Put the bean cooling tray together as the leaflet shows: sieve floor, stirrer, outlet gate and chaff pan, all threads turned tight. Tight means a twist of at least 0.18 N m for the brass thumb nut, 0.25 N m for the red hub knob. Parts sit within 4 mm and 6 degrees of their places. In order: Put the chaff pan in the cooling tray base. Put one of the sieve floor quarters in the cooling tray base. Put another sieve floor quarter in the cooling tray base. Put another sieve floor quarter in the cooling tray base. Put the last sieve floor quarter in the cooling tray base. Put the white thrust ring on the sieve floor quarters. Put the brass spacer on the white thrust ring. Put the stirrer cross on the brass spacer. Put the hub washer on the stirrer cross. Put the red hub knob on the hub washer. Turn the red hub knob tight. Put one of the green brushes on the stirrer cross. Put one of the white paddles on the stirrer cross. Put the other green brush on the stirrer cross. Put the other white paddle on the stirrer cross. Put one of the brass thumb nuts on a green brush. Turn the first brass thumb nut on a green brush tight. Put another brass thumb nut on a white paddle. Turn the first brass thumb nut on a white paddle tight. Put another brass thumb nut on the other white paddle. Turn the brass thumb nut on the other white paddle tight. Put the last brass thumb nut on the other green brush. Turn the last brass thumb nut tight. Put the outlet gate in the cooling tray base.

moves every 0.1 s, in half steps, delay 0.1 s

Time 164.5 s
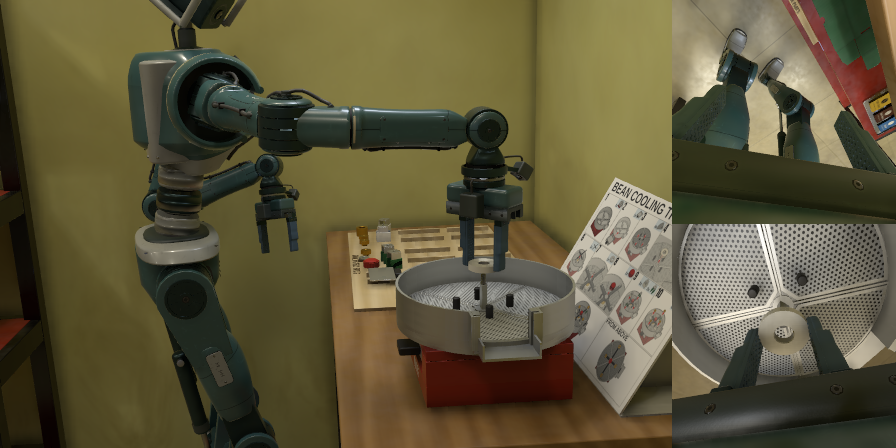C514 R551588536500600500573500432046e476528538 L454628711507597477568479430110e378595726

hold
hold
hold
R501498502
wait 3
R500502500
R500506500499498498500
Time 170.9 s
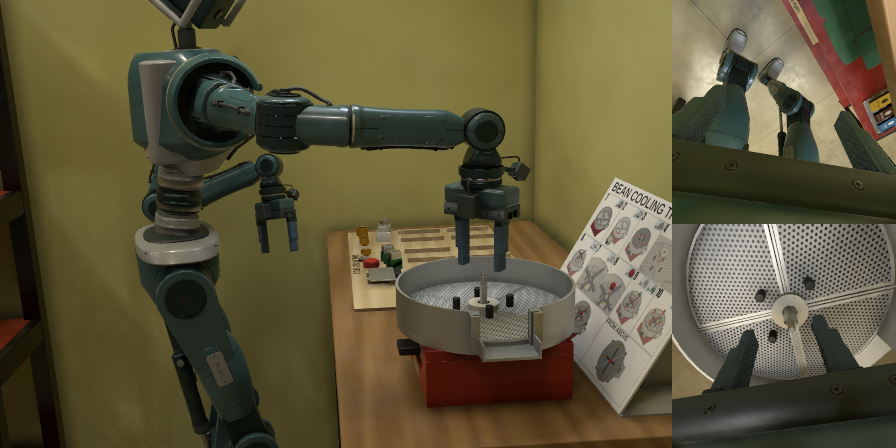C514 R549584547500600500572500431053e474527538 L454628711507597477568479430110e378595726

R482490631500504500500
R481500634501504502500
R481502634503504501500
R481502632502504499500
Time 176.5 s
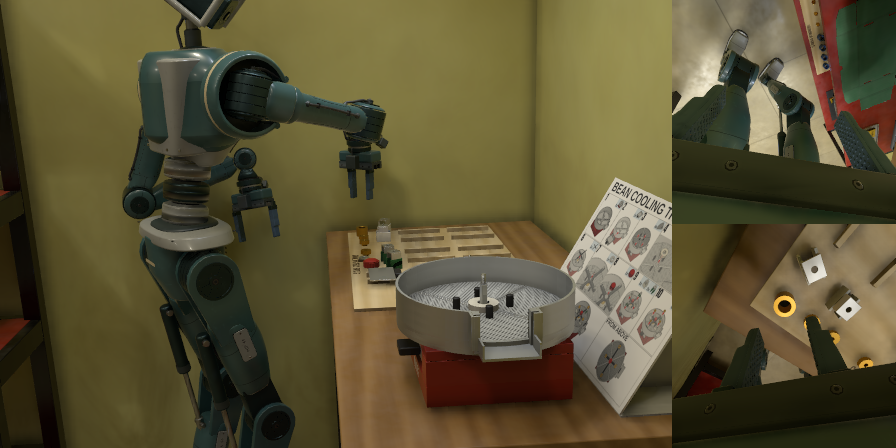C514 R507610760500600500579500439044e509548685 L437628746513597480584479450110e360595740

R500534500
hold
R500500500
hold
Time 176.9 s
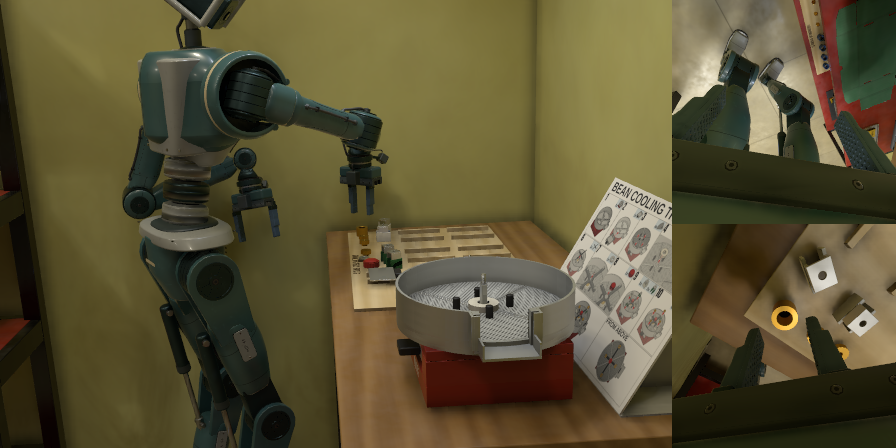C514 R507616760500600500579500438044e508550685 L437628746513597480584479450110e360595740

R500502500
R498516498
R496532496
R498542496
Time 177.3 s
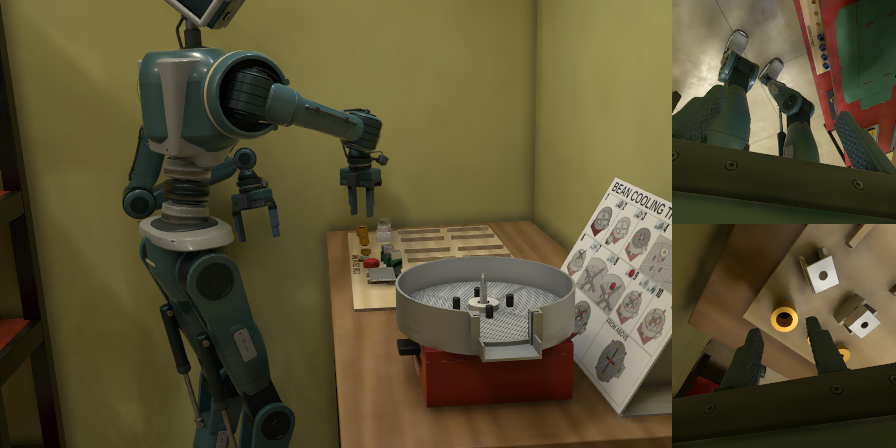C514 R507620760500600500579500438044e507551685 L437628746512597480584479450110e360595740

R498544498
R498542498
R500534500
R500520500
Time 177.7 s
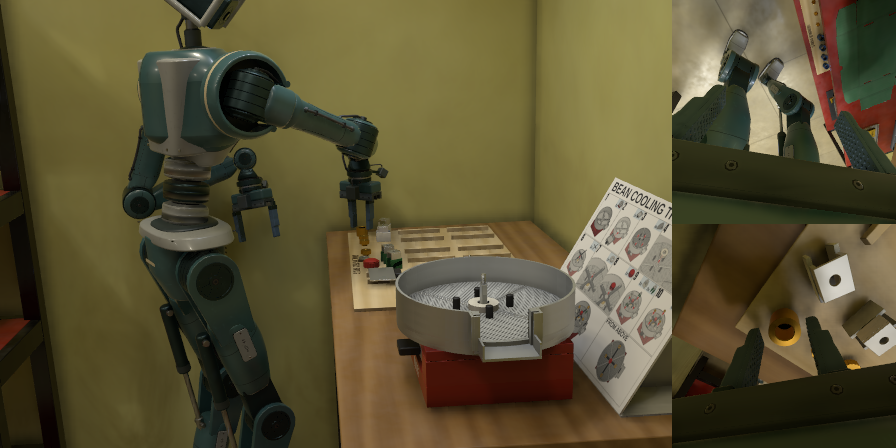C514 R506628759500600500579500438044e505555686 L437628746512597480584479450110e360595740

R500508500
hold
R500500500500500500476
hold
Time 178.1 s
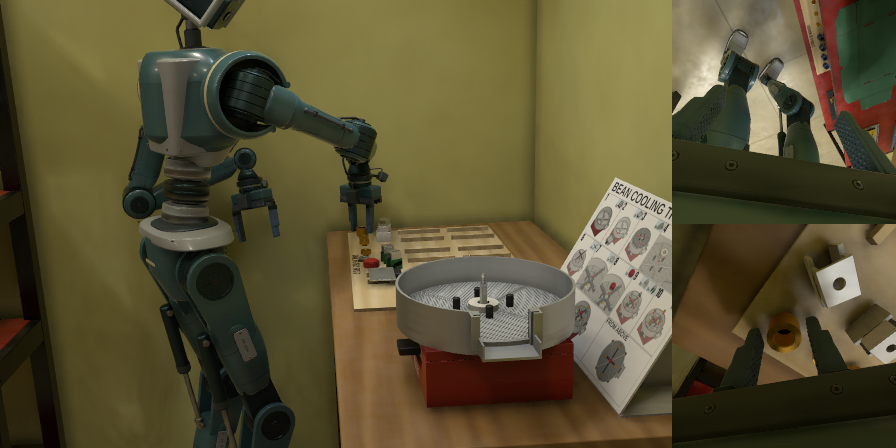C514 R506629760500600500579500438040e504555686 L437628746513597480584479450110e360595740

hold
hold
hold
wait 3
R500480500
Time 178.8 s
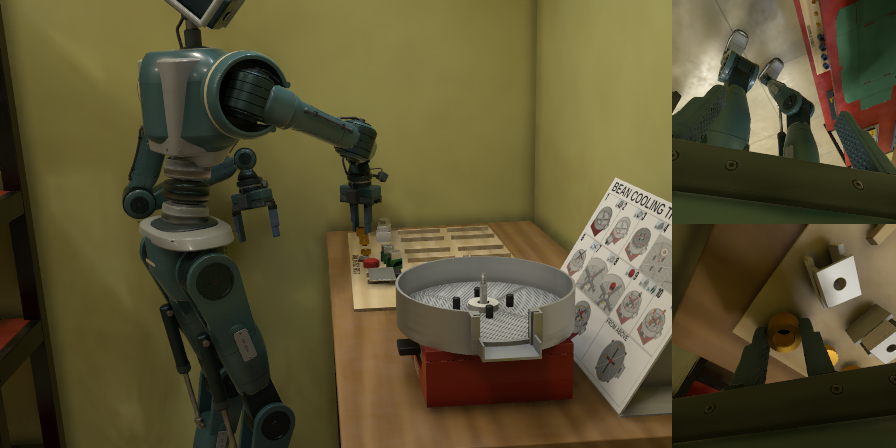C514 R506629760500600500579500438031e504555686 L437628746512597480584479450110e360595740

R500456500
R502432500
R500420500
R500412500
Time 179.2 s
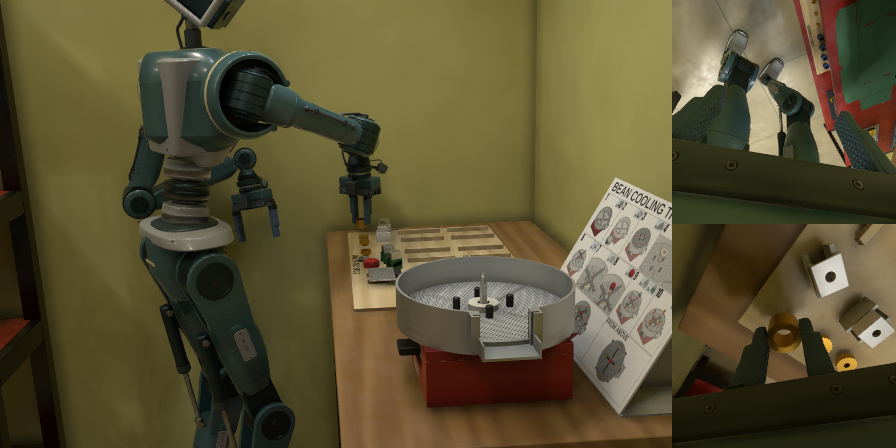C514 R506616759500600501579500438031e508550685 L437628746513597480584479450110e360595740

R500410500
R500412500
R500412500
R500412500
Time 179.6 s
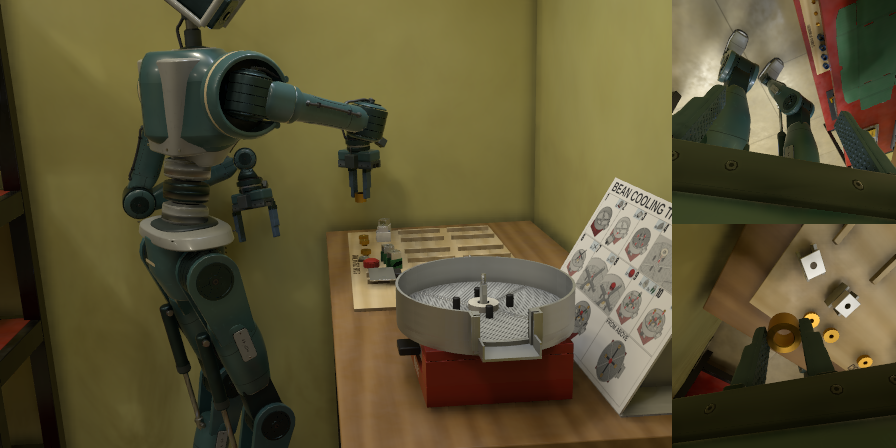C514 R506600759500600500579500439031e512541684 L437628746512597480584479450110e360595740

R500414500
R500428500
R500446500
R500470500
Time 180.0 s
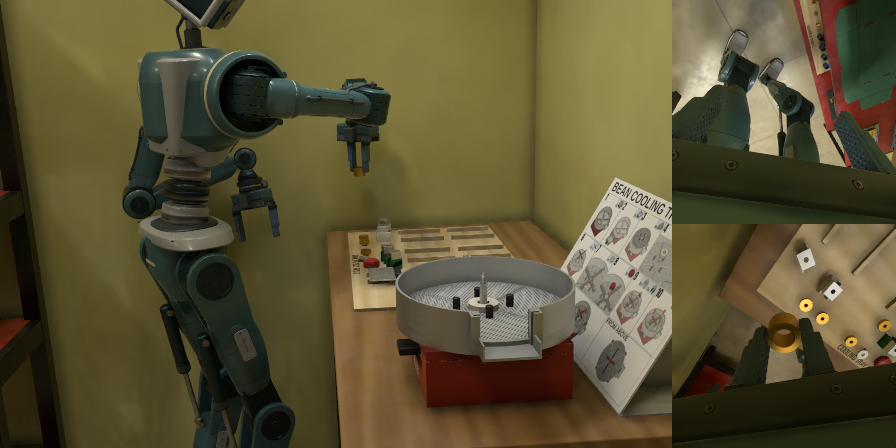C514 R506583759500600500579500439031e513534684 L437628746513597480584479450110e360595740

hold
hold
R500500502
hold
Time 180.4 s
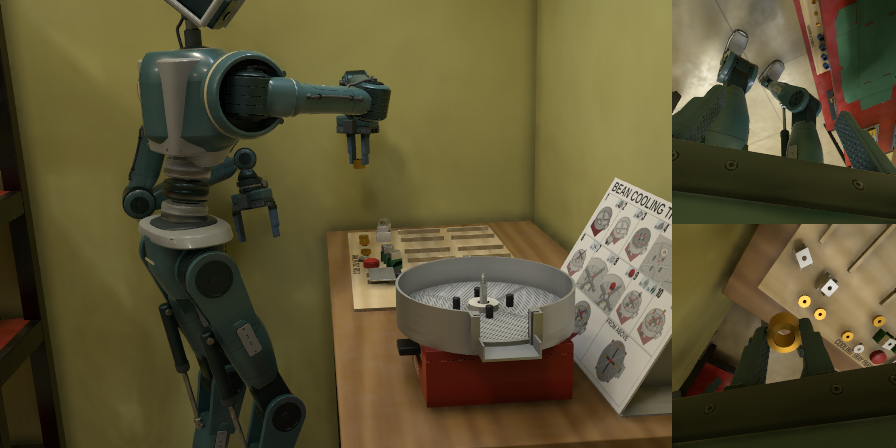C514 R506581759500600500579500439031e513533685 L437628746512597480584479450110e360595740

B500499499
B498495490
B494488473
B490481455
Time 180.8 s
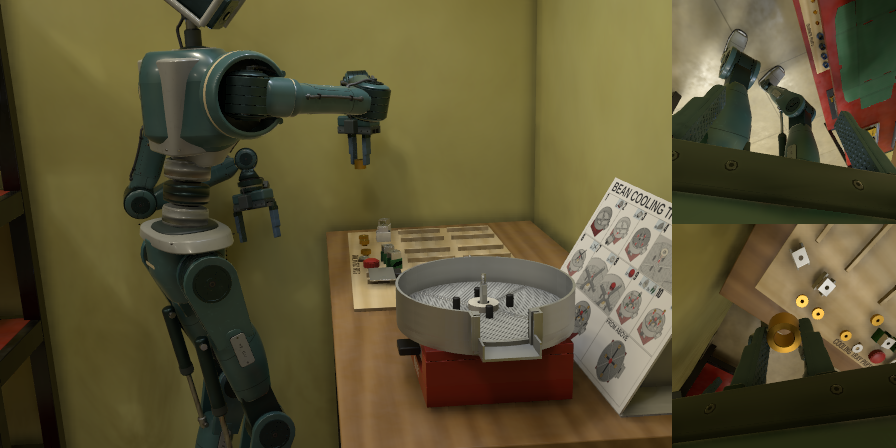C514 R510581752500600500576500435031e514533679 L441628741512597479581479446110e362595740

B488475442
B487473437
B487474439
B489478448
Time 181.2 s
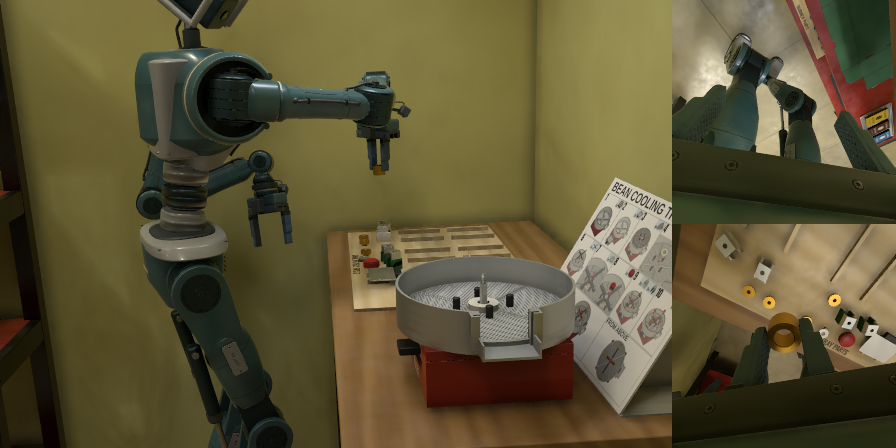C514 R521581723500600500564500423031e512533649 L450628724508597478572479433110e374595735

B493485465
B497493484
hold
hold
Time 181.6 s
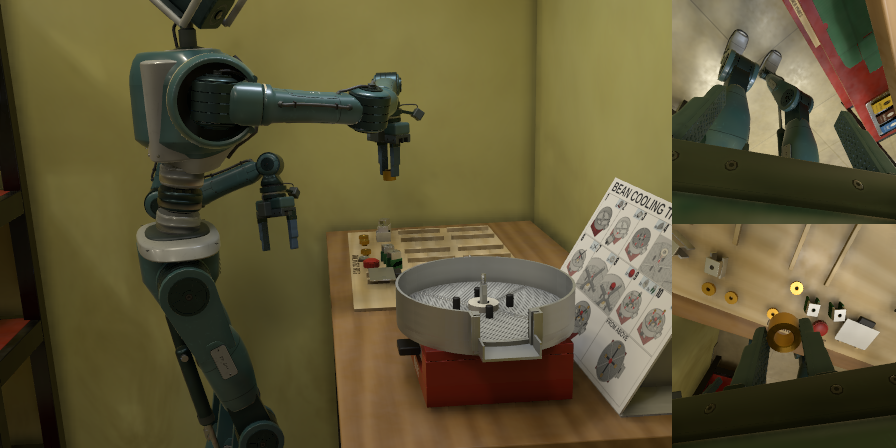C514 R524581711500600500559500420031e510533637 L454628717506597477567479429110e378595733

hold
hold
hold
hold
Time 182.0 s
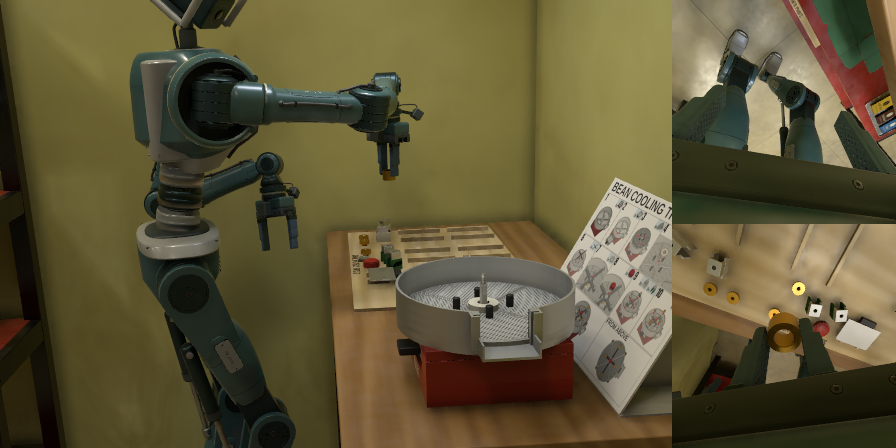C514 R524581712500600500560500420031e510533638 L453628717507597477567479429110e377595733

R504498477
R508498450
R513498419
R516498399
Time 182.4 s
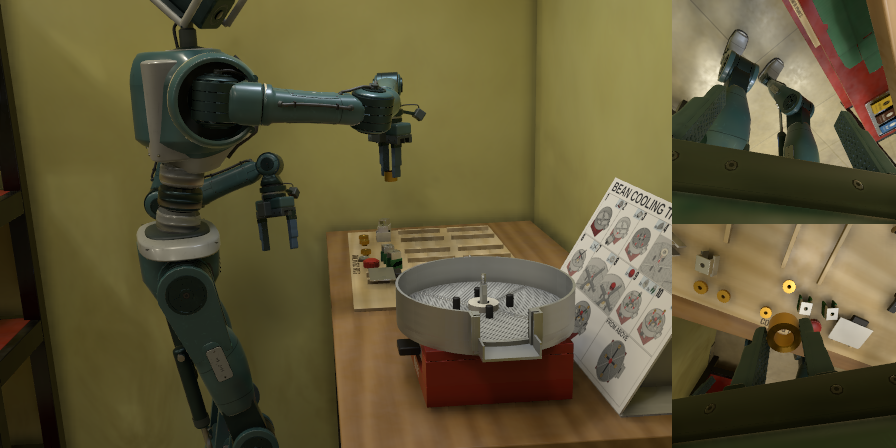C514 R525581702500600500559500420031e513534628 L453628717507597477567479429110e377595733

R518498383
R517498375
R519498374
R519496374
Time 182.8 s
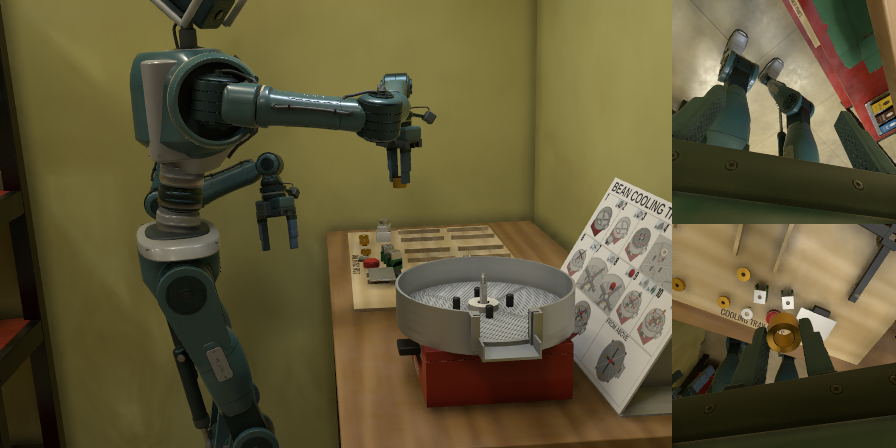C514 R529580677500600501559500420031e514534603 L453628717507597477567479429110e377595733

R519496374
R520496372
R520498372
R519498374498498501500
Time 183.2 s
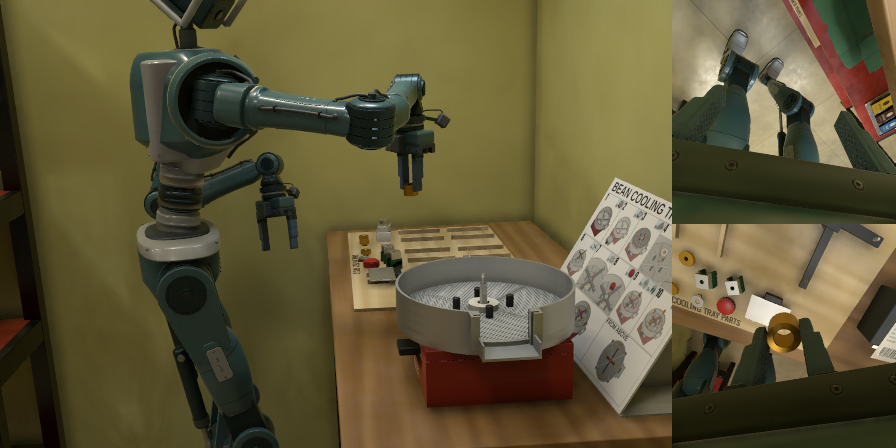C514 R534580650500600501560500420031e507534580 L453628717507597477567479429110e377595733

R520496376
R520496376
R519496374
R519496374
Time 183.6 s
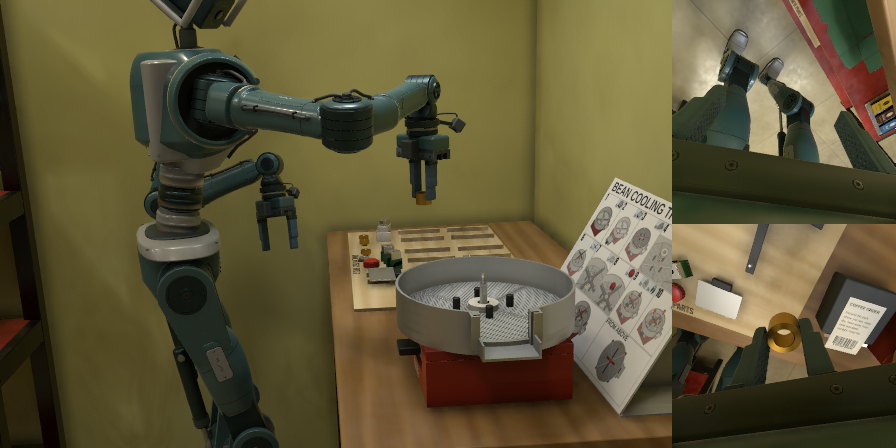C514 R538579624500600500560500420031e496531562 L453628717507597477567479429110e377595733

R519496374
R519498374
R519498374
R519496374
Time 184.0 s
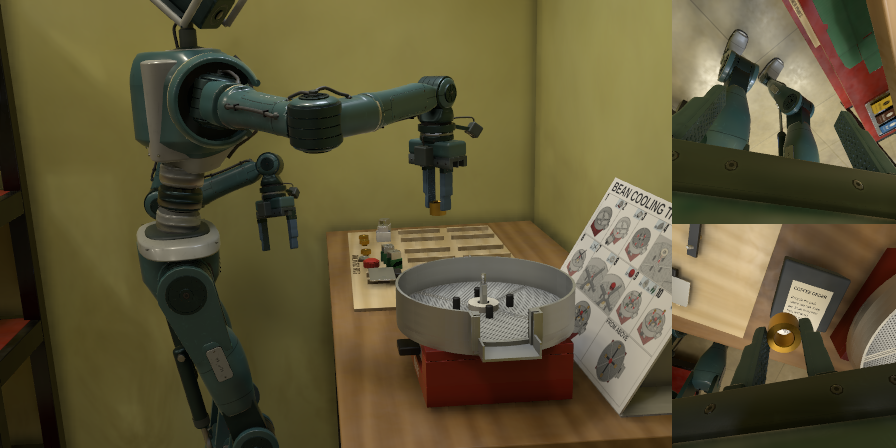C514 R543579594500600500560500420031e483529550 L453628717507597477567479429110e377595733

R519496374
R519496374
R520496376499500503500
R520496376
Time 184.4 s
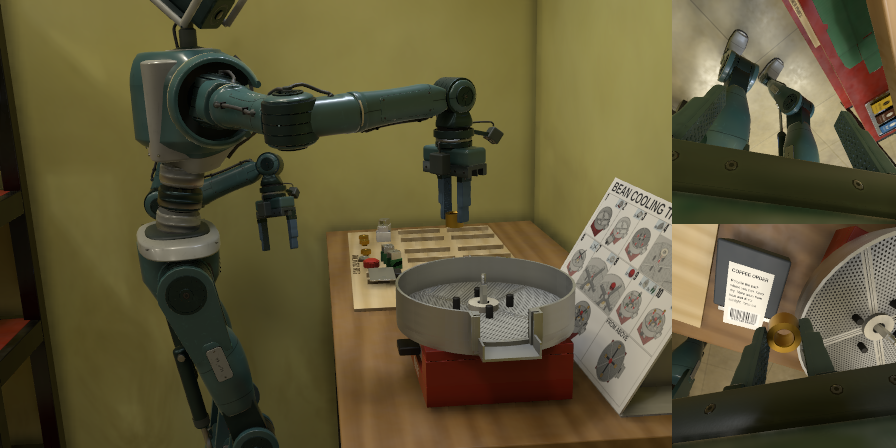C514 R547578568499600500560501420031e476527545 L453627717507597477567479429110e377595733

R520498376
R518500377499498498500
R516512388
R514524406
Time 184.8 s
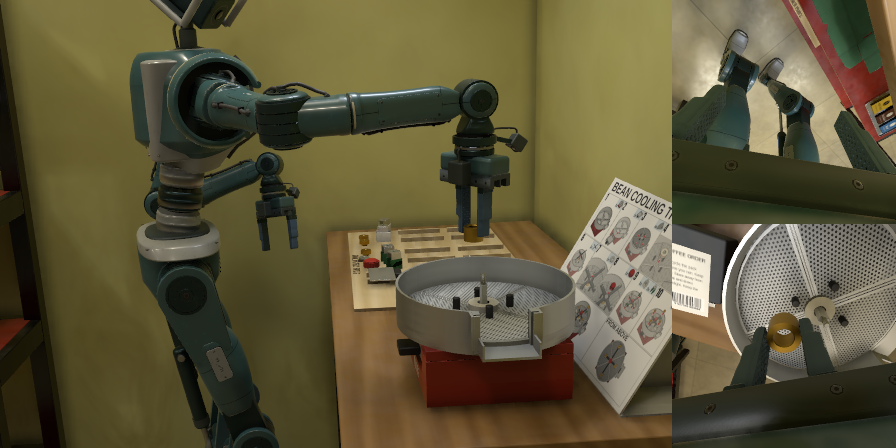C514 R550579545500600501561501421031e475527545 L453627717507597477567479429110e377595733

R512536439
R506540467
R503528490
R502510499
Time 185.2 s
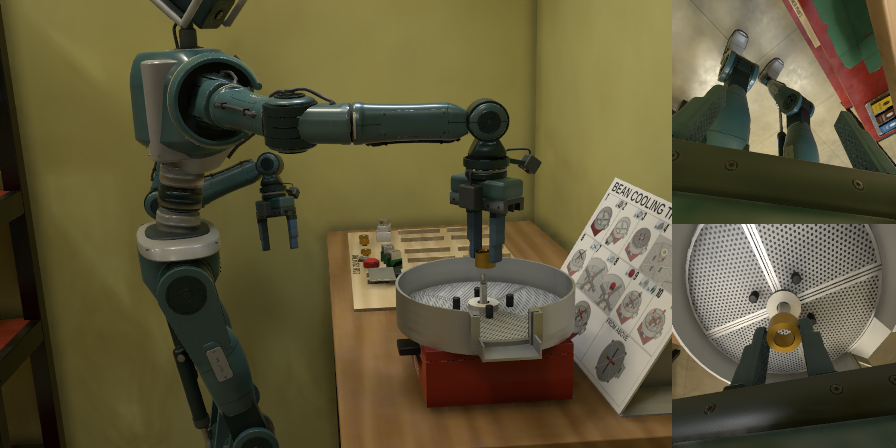C514 R552586536500600500561500421031e477528546 L453628717507597477567479429110e377595733

hold
hold
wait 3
R501500504
hold
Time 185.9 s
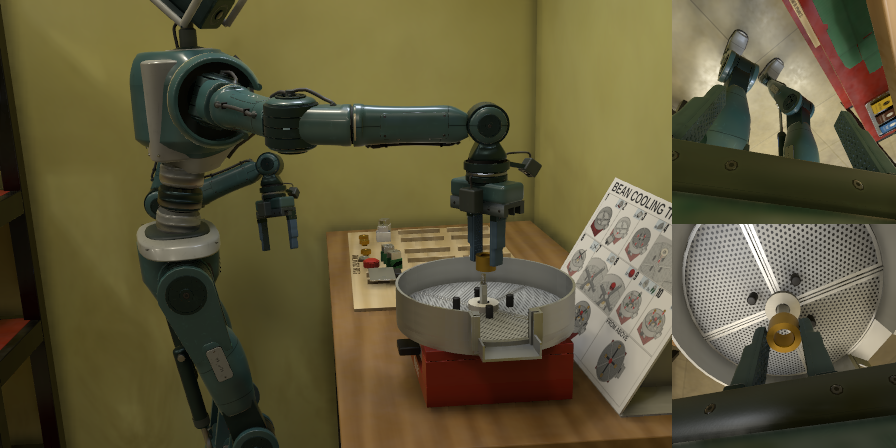C514 R552586537500600500561500421031e477529546 L453628717507597477567479429110e377595733

hold
hold
R495502498
R490504496502502499500
hold
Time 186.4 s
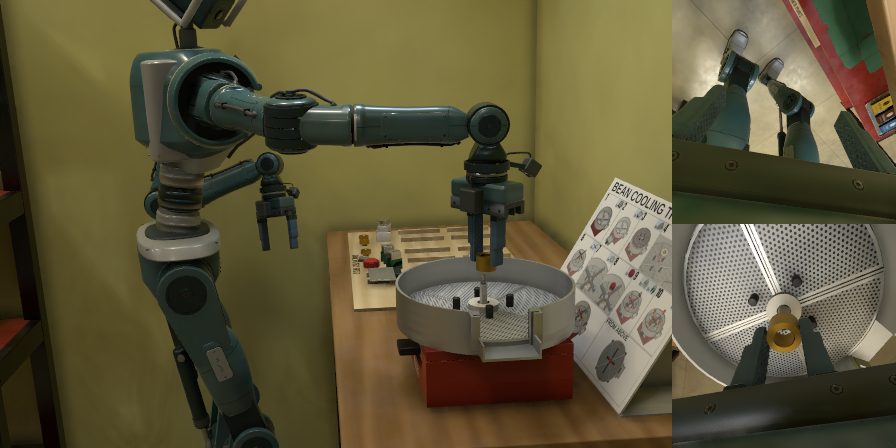C514 R551586537500600500561500421031e476528545 L453628717507597477567479429110e377595733

hold
hold
R500500500
R500502500
R500506500
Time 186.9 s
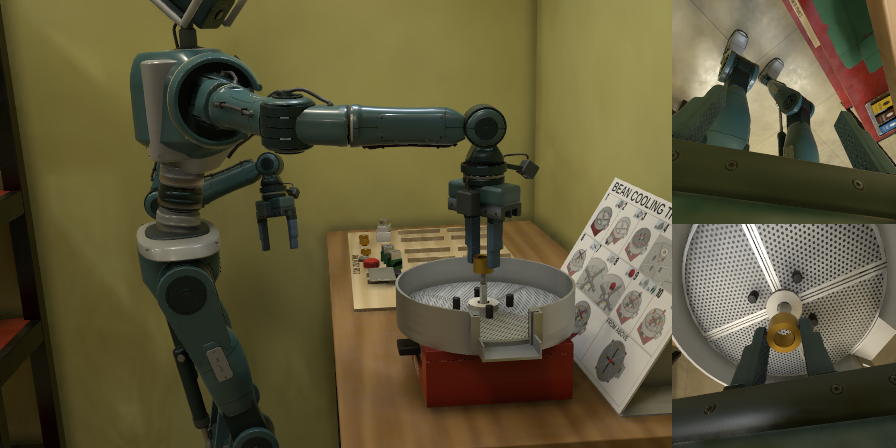C514 R551587536500600501560501420031e476528545 L453628717507597477567479429110e377595733

R500508500
R500510500
R500510500
R500512500
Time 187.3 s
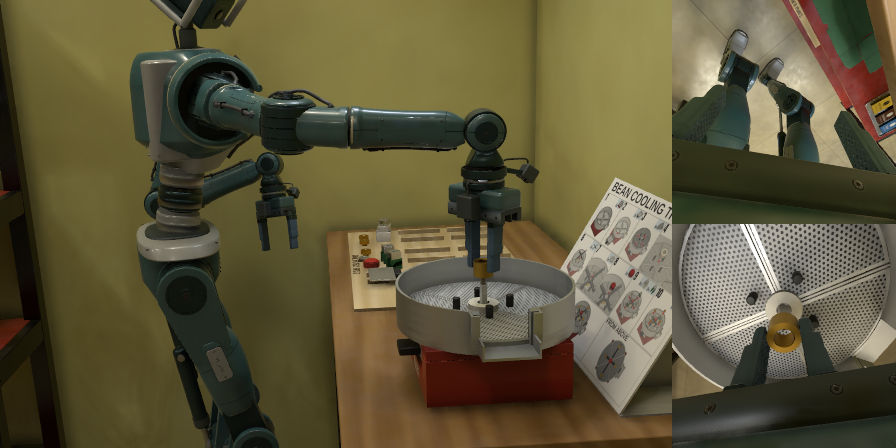C514 R551589536500600501560501420031e476529545 L453628717507597477567479429110e377595733

R500510500
R500510500
R500510500
R500512500
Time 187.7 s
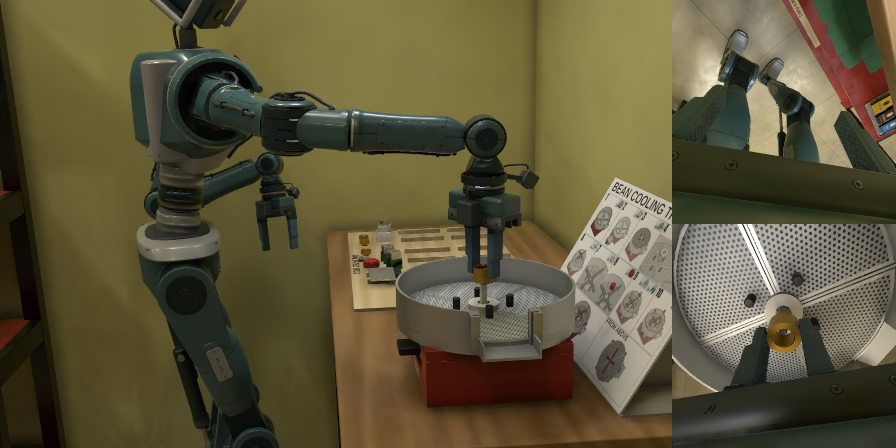C514 R551591536500600501560501420031e476529545 L453628717507597477567479429110e377595733

R500510500
R500510500
R500510500
R500510500
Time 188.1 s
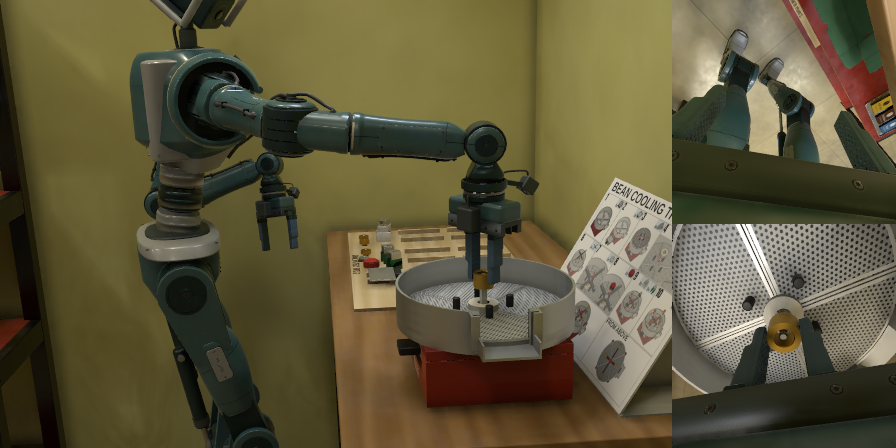C514 R551594536500600501560501420031e477530546 L453628717507597477567479429110e377595733

R500510500
R500510500
R500510500
R500510500
